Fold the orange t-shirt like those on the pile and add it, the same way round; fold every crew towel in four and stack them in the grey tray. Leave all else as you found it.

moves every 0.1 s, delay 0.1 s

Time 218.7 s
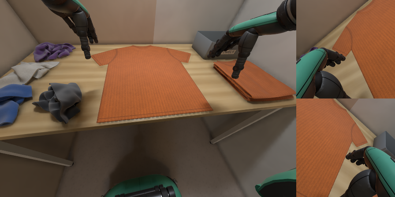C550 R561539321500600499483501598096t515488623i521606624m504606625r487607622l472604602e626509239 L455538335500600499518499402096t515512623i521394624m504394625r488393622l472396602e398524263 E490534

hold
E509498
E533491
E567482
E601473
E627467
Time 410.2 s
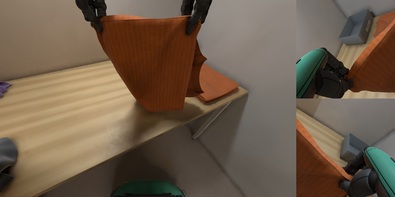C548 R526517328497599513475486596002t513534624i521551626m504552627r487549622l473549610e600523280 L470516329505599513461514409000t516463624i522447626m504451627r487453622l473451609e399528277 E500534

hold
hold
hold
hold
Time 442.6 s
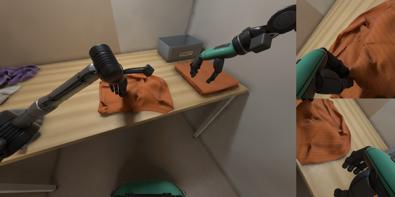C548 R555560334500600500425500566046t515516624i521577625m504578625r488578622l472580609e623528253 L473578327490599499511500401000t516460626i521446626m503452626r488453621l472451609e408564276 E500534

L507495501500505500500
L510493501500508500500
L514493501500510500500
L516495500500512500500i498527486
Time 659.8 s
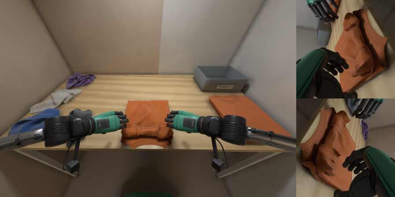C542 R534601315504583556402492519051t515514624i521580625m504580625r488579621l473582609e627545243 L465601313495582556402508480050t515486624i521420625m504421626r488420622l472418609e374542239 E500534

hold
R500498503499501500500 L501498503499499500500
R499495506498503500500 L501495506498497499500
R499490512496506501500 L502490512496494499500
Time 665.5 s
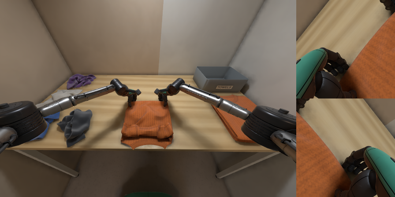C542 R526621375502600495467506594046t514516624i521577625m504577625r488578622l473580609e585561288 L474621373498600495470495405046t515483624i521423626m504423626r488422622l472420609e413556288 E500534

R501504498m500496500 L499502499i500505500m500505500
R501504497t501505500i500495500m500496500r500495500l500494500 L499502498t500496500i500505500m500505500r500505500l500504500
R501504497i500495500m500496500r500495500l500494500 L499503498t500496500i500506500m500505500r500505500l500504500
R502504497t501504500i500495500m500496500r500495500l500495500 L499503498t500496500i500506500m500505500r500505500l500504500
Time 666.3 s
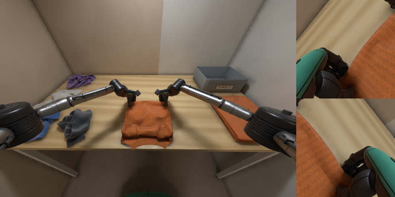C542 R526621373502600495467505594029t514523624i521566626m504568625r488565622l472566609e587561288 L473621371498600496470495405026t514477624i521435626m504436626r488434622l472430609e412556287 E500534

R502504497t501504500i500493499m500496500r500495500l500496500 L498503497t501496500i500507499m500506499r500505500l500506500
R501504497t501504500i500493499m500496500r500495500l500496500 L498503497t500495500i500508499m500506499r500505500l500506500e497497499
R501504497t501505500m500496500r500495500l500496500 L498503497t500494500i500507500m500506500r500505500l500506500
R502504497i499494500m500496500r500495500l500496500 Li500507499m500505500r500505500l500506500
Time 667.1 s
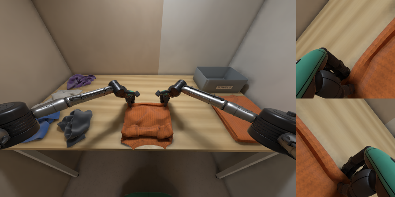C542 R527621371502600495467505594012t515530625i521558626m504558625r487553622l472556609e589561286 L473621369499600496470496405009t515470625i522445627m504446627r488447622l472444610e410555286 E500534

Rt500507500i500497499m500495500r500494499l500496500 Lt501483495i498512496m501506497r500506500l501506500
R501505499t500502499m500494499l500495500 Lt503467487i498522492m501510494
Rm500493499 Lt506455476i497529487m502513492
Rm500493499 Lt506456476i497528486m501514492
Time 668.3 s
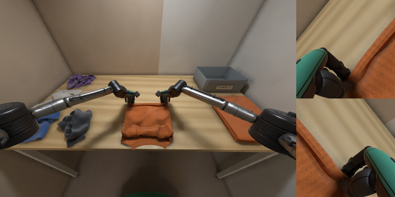C542 R527621371501600495467505594003t515536624i521555626m505553626r487547622l473549609e590561286 L473621369499600496470496405002t516465624i522448626m506448627r488452622l473451610e410555286 E500534

Rt506542476i498474487 Lt505455475i496529485m502516491
R502503499 L498503499
R502501499500500500500i497473487m500483491 L498500499
R502497499501500500500 L498496499501500500500
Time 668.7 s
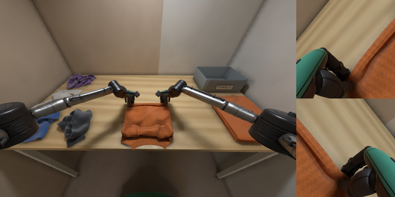C542 R527621371501600496467505594002t515536624i522555626m505553627r487547622l473549609e590561286 L473621368499600496470496405002t516465624i521447626m504449627r488452622l473451610e409555286 E500534

R502489499502500500500m500483491 L498489500502500500500
R502482499503500500500t506543476 L499482499503500499500
R502477500503500501500 L499477499503500499500
R502476499504500502500i497473486 L498476498504500499500
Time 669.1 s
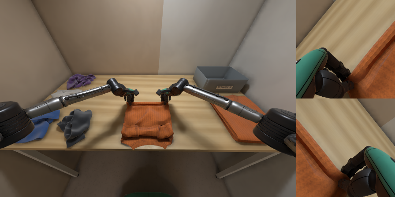C542 R527616370501600499467501594002t515536624i522554626m504553627r487547622l473549609e592560285 L472616368500600499470499405002t516465624i521447626m505449627r488453622l473451610e407554284 E500534

R501475498504501502500m502483491 L499475499504500499500
R501476497504501501500t506543475i497472486 L499475498504499499500
R501476497505501501500m502482491e510490497 L499475498505499499500
R501477496505500501500t507544475 L499477497505499498500
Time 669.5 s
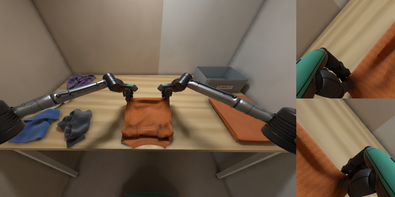C542 R528606370499600505468495595002t515536624i521554627m502552627r487547622l473549609e596558284 L472606368501600505471505405002t516465624i521447626m505449627r488453622l473451610e404551283 E500534

R501478495504500502500 L499478496504499498500e491491495
R501481496503501502500 L499481496504500499500
R501486497503501501500 L499486498
R501492498 L500493499501500499500
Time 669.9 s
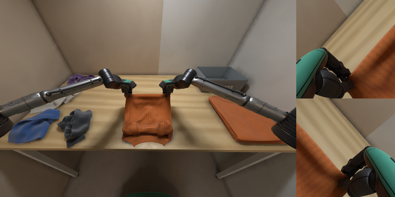C542 R528598368496599511469489594002t515536624i521554627m504553628r487548622l473549609e600555282 L472598367503599511471512405002t516465624i521447626m505448627r488453622l473451610e400548281 E500534

hold
hold
L499500500
hold
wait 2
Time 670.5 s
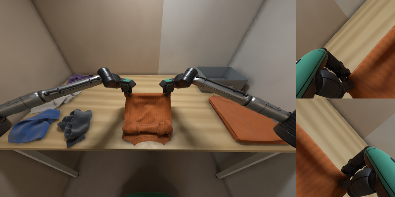C542 R528597368496599512469488594002t515536624i521554627m504553628r487548622l473549609e600554281 L472596367504599512472512405002t516465624i521447626m505448627r488453622l473451610e400548280 E500534

hold
R500498499 L500498499
R500496499501500500500 L500496499501499500500
R501492498 L499492498502499500500
R501489497502500501500 L499489498502500500500
R501484497503500501500 L499484497503500499500
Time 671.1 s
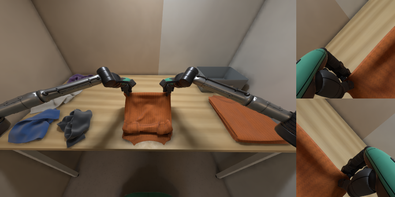C542 R528595367496599513469487594002t515536624i521554627m504553628r487548622l473549609e601554281 L472594366504599513472514405002t516465624i521447626m505448627r488453622l473451610e399547280 E500534

R500481496504500501500 L500480496504499499500
R500476495504500501500i497471486 L499476496505499499500
R500474494505500502500 L499473495505499499500
R501471494505500502500 L499471495505499499500
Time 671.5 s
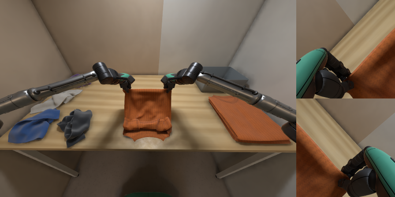C542 R528588366495598517469482593002t515536624i521554627m504553628r487548622l473549609e603552280 L472587365505598518473519405002t516465624i521447626m505448627r488453622l473451610e397546278 E500534

R501470494505500502500 L500470495505498498500
R501469495505500502500 L500470495505498498500e494489496
R500469495506500502500 L499470495506499498500
R501470495506500502500m501481490e506489497 L499469495506499499500
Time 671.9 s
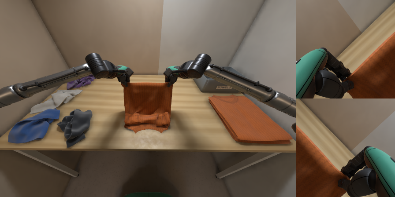C542 R528574364491596526470473592002t515536624i522554627m505553628r487548622l473549609e606549278 L472574363507596526476527407002t516465624i521447626m505448627r488453622l473451610e395543277 E500534

R500470495505500502500 L500469495506499499500
R501470495505500502500 L500469496506498499500
R501469496506499502500t506545474 L499470496506498498500
R501470496506499502500 L499470496506499498500
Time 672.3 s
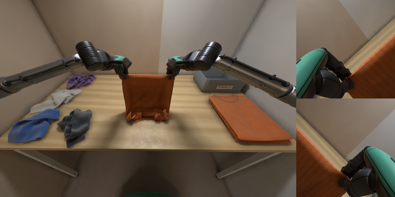C542 R528561362489594534471465589002t515536624i522554627m503552628r487548622l473549609e608546277 L472561362508593535479536409002t516465624i521447626m505448627r488453622l473451610e393539275 E500534

R501469496506500502500 L500470496506499499500
R501470496506500502500 L500469496506499499500e498490498
R501469496507500502500 L500470496507499498500e499489498
R500470496507499502500 L500469497507499498500
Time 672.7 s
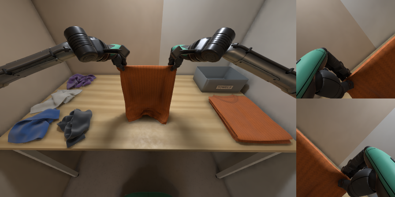C542 R528551362486590541472457586002t515536624i522554627m503553628r487548622l473549609e610543275 L472551361509590542480543412002t516464624i521447626m505448627r488453622l473451610e392536274 E500534

R500470496506499502500 L499470496507499499500
R501470497506500502500 L500470496506499499500
R501472497506500502500 L499472497506498499500
R501475497505500502500 L500475498506499498500
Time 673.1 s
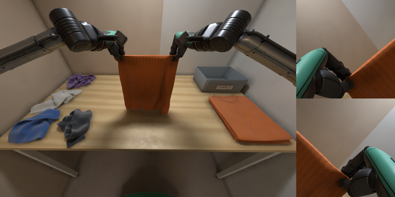C542 R528538361483586548472449581002t515537624i522554627m503553628r487548622l473549609e611541275 L472538360510586550482551416002t516464624i521447626m505448627r488453622l473451610e391533274 E500534

R501479497504499502500 L500479498505499499500
R500482498504500501500e503493498 L499483498504499499500
R500486499503500501500e503494498 L500486498503499499500
R501490499502500501500 L499490499
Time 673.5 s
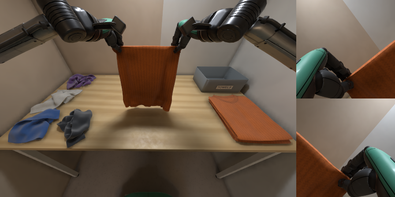C542 R528529360481582554473442577002t515537624i522554627m503553628r487548622l473549609e611538275 L472529359510582557485558420001t516464624i521447626m505448628r488453622l473451610e392532274 E500534

R501494500 L500494499501500500500
R500497500501500500500 L500497500
hold
hold
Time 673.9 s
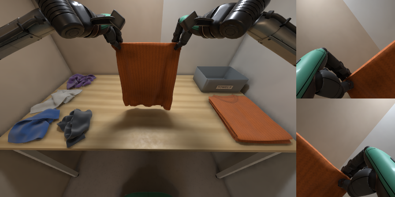C542 R528526360481581556474441576002t515537624i522554627m503553628r487548622l473549609e611537275 L472526359510581558485559420001t516464624i521447626m505448628r488453622l473451610e392531274 E500534

hold
hold
hold
hold
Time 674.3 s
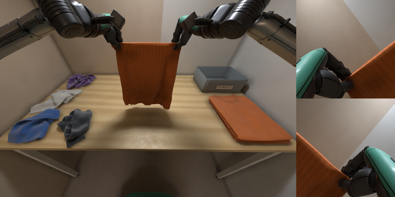C542 R528526360481581556474441576002t515537624i522554627m503553628r487548622l473549609e611537275 L472526359510581558485559420001t516464624i521447626m505448628r488453622l473451610e392531274 E500534

hold
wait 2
R501499499
hold
hold
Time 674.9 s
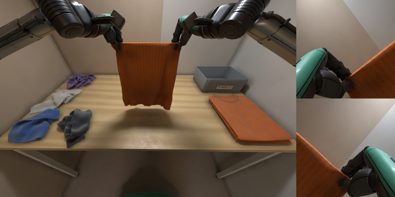C542 R528527360481581556474441576002t515537624i522554627m503553628r487548622l473549609e611537275 L472526359510581558485559420001t516464624i521447626m505448628r488453622l473451610e392531274 E500534

hold
hold
hold
hold
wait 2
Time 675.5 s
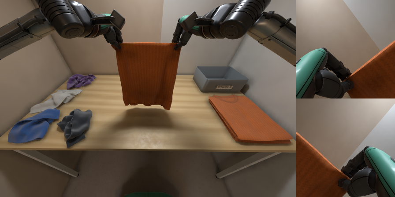C542 R528526360481581556474441576002t515537624i522554627m503553628r487548622l473549609e611537274 L472526359510581558485559420001t516464624i521447626m505448628r488453622l473451610e392531274 E500534

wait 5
B502498495
B506493485
B511486470
B516478456
B521472444
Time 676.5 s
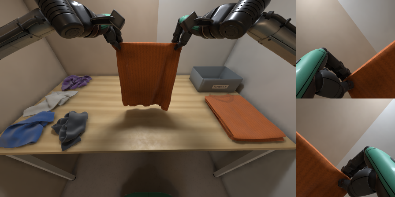C542 R528526360481581556473441576002t515537624i522554627m503553628r487548622l473549609e612537275 L472526360511581558485559421001t516464624i521447626m505448628r488453622l473451610e393531275 E500534

B525467435
B526464427
B527462423
B528462422
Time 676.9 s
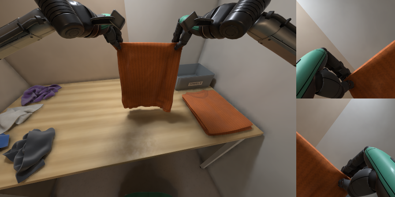C542 R528527360481581556474441576002t514537624i522554627m503553628r487548622l473549609e611537274 L472527359511581558485558420001t516464624i521447626m505448628r488453622l473451610e392531274 E500534

B528462424
B526464428
B523468436
B520474447
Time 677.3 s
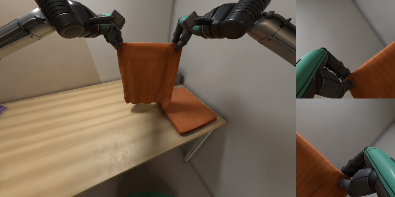C542 R528527360481581555474441576002t514537624i522554627m503553628r487549622l473549609e611537274 L472527359510581557485558420001t517464624i521447627m505448627r488453622l473451610e392531274 E500534

B515481460
B510488474
B504495488
hold
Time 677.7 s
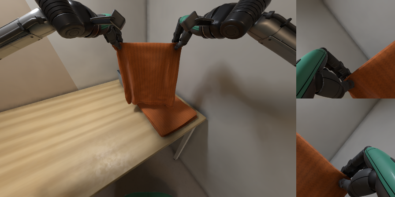C542 R528527360480581555474441576002t514537624i522554627m503553628r487549622l473549609e610537274 L472526359510581557485558420001t517464624i521447627m505448627r488453622l473451610e391531274 E500534

hold
hold
L501500500
hold
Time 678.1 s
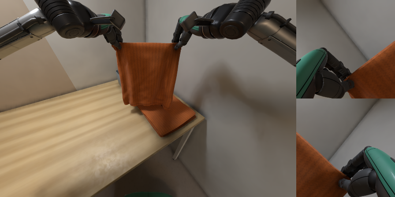C542 R528526360481581556474441576002t514537624i522554627m503553628r487549622l473549609e612537275 L472526359510581558485559420001t517464624i521447627m505448627r488453622l473451610e392531274 E500534

hold
hold
R499499499
hold
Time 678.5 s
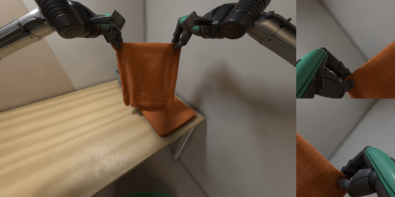C542 R528526360481581556474441576002t514537624i522554627m503553628r487549622l473549609e611537274 L472526359510581558485559420001t517464624i521447627m505448627r488453622l473451610e392531274 E500534

hold
hold
hold
hold
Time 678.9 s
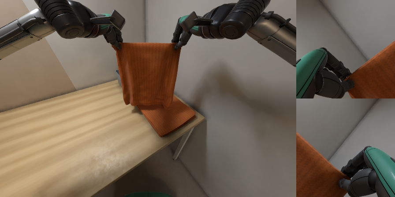C542 R528527360481581556474441576002t514537624i522554627m503553628r487549622l473549609e611537274 L472526359510581558485559420001t517464624i521447627m505448627r488453622l473451610e392531274 E500534

hold
hold
hold
hold
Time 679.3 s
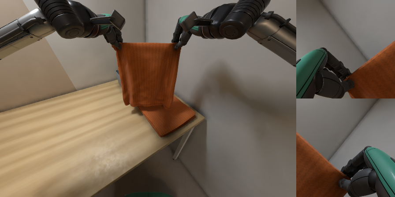C542 R528527360481581556474441576002t514537624i522554627m503553628r487549622l473549609e611537275 L472526359510581558485559420001t517464624i521447627m505448627r488453622l473451610e392531274 E500534

hold
hold
hold
hold
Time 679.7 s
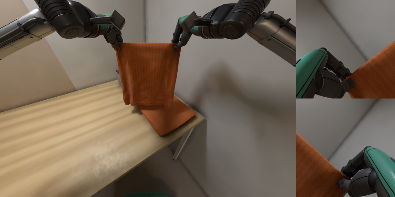C542 R528527360481581556474441576002t514537624i522554627m503553628r487549622l473549609e611537275 L472526359510581558485559420001t517464624i521447627m505448627r488453622l473451610e392531274 E500534

hold
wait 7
R500499501 L500500500
R500499502 L500499501
R500499505 L499499503
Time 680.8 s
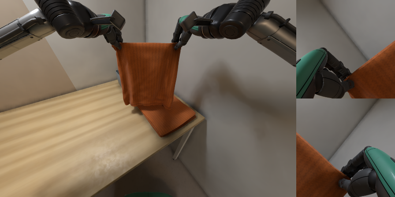C542 R528526360481581556474441576002t514537624i522554627m503553628r487549622l473549609e611537275 L472526359510581558485559420001t517464624i521447627m505448627r488453622l473451610e392531274 E500534

R500499508501500499500 L499499504
R499499511 L499499505
R499499514501500499500 L498499507501500501500
R499499517501501499500 L498498509
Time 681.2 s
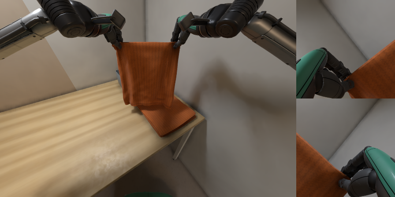C542 R528526363481581556473441576002t514537624i522554627m503553628r487549622l473549609e610537276 L472526361510581558485559420001t517464624i521447627m505448627r488453622l473451610e392531275 E500534

R499498519501501499500 L498499510
R498498521501500499500 L498499511501500500500t504457475
R498498523502500498500 L498499511502500500500
R498499523502501498500 L499498511
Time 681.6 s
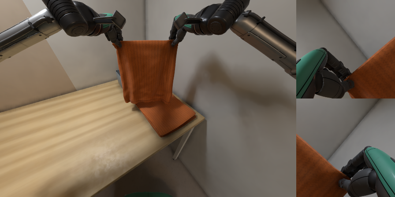C542 R527526372483580557472441575002t514537624i522554627m503553628r487549622l473549609e606537280 L471526366510580559485559421001t517464624i521447627m505448627r488453622l473451610e394531276 E500534

R498499523502501498500 L499498511501501501500
R498499523 L499499510501501501500
R498499523502501499500 L499499510502500501500
R498499522502501498500e488497508 L500499510
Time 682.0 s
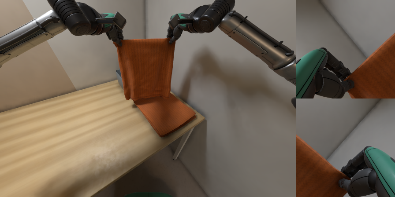C542 R526526381485580558471440575002t514537624i522554627m503553628r487549622l473549609e600537284 L471526370509580559483560422001t517464624i521446627m505448627r488453622l473451610e395532277 E500534

R498500522502501498500e488495508 L501499510
R498499522502500498500 L501498509501500500500
R499500522502500498500 L501499508502500501500
R498500522502500498500 L502499508
